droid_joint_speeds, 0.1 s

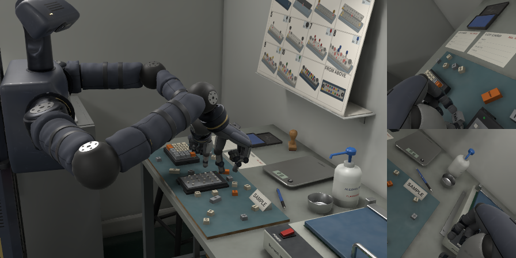R joints 105 75 -89 110 86 -74 24, 506 -344 222, -9 -2 -100, 97 21 -9, 12, tips 15 28 124, 15 66 126, 6 43 74, -10 40 66, -21 39 60. L joints 91 -2 -106 73 75 -114 151, 542 31 68, 3 11 -99, -21 -97 -11, 5, tips 15 -32 124, 16 -60 125, 6 -44 73, -10 -40 65, -22 -39 58. Torso joints 577. Base. Camera 143 -1485 793, 21 91 -36, 97 -23 1

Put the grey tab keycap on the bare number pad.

[-0.01, 0.02, -0.01, 0.01, -0.01, 0.02, 0.00, 0.89, 0.000, 0.000, 0.000, 0.000, 0.000, 0.000, 0.000, 0.000, 0.000, 0.000, 0.000, 0.000, 0.000, 0.000, 0.000, -0.03, -0.74, -0.32, -1.56, 0.70, 0.00, 0.11, 0.97, 0.000, 0.000, 0.000, 0.000, 0.000, 0.000, 0.000, 0.000, 0.000, 0.000, 0.000, 0.000, 0.000, 0.000, 0.000, 0.008, 0.000, 0.000, 0.00]
